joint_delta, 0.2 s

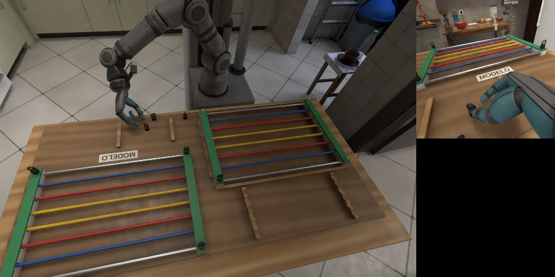R joints 61 21 -14 101 63 69 -46, 336 -332 48, 39 62 -67, 77 -63 -13, 8, tips 13 25 105, 13 54 105, 5 36 62. Torso joints 357. Base. Camera 831 -222 612, -55 16 -82, 19 98 6

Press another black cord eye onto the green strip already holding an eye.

R488492508534512473484501t500501500i500500499m500500500 B500500500
